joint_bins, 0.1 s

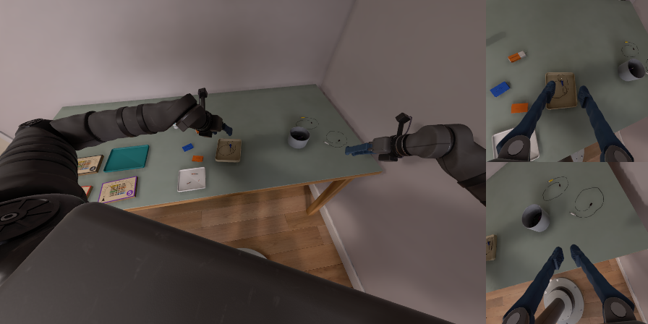R joints 51 60 -55 105 -126 69 6, 604 -276 136, 46 36 -81, 29 -93 -24, 16. L joints 59 62 -67 131 -163 89 46, 534 245 167, 61 -8 -79, 4 -99 13, 50. Camera 89 21 636, 55 17 -82, 29 -96 0

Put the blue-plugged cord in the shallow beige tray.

done
